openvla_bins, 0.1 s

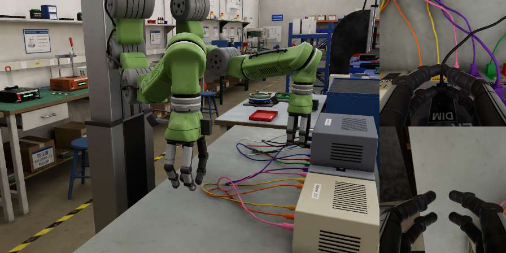R -5 112 743, 1 97 25, 41 -23 88, 18, tips 19 -17 146, 18 17 147, -18 17 146, -18 -17 147. L 332 45 1092, -1 96 27, 45 -24 86, 0, tips 19 2 147, 18 -7 146, -18 -14 146, -18 13 146. Base. Camera 487, -2 -97 -25

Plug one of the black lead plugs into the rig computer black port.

128 128 128 128 128 128 37 128 128 128 128 128 128 128 128 128 128 128 128 129 128 128 128 128 128 0 128 128 128 128 128 128 128 128 128 128 128 128 128 128 128
